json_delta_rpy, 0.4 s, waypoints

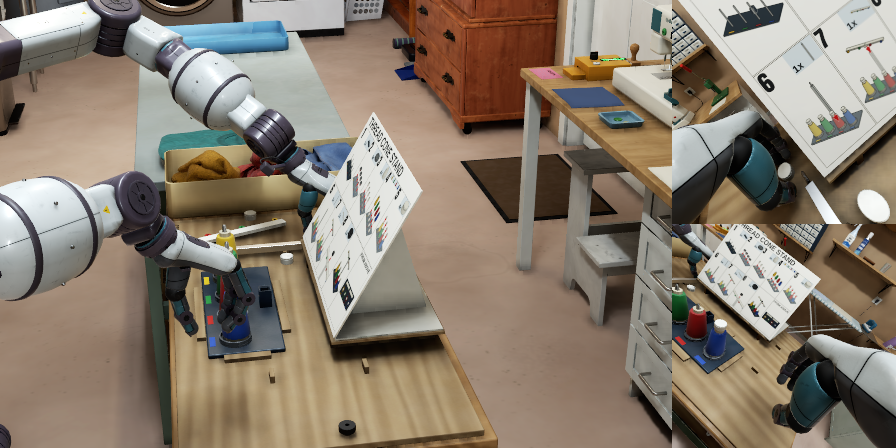R 567 -329 181, 0 0 -100, 98 22 0, 33, tips 21 31 153, 33 84 154, 9 85 154. L 836 260 33, 1 0 -100, -98 17 -1, 38, tips 21 -29 153, 34 -88 155, 9 -88 154. Base. Camera 563 -1747 971, 13 90 -41, 99 -15 -2

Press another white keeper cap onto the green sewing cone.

{"right": {"position": {"x": -0.1, "y": 0.1, "z": -0.1}, "grip": 0.27, "thumb": {"thumb_x": -0.2, "thumb_y": 0.0, "thumb_z": 0.0}, "index": {"index_x": 0.0, "index_y": -0.1, "index_z": 0.0}, "middle": {"middle_x": 0.0, "middle_y": -0.1, "middle_z": 0.0}}, "left": {"position": {"x": -0.5, "y": 0.2, "z": -2.2}, "grip": 0.27, "thumb": {"thumb_x": 0.0, "thumb_y": -4.5, "thumb_z": -0.1}, "index": {"index_x": 0.0, "index_y": 5.0, "index_z": 0.0}, "middle": {"middle_x": 0.0, "middle_y": 5.0, "middle_z": 0.0}}, "base": {"forward": -0.1, "left": -0.1, "turn_left": 0.0}}
